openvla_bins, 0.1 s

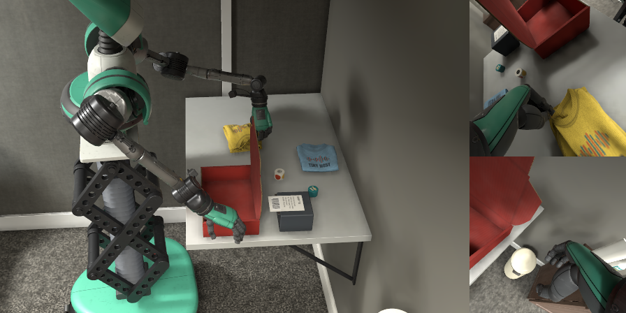R -30 230 1706, 0 79 61, 100 -5 8, 50, tips 15 14 125, 21 79 125, 4 79 125, -13 80 121, -28 82 109. L 81 -79 2277, -6 56 83, -17 -82 54, 0, tips 12 -51 122, 22 -49 125, 2 -50 127, -12 -47 122, -27 -49 109. Base. Camera 1381, 0 -79 -61

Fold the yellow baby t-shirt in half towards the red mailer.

128 128 128 128 128 128 134 128 128 128 128 128 128 128 128 128 128 128 128 128 128 128 129 131 127 132 127 128 0 128 128 128 128 128 128 128 128 128 128 128 128 128 128 128 128 128 128
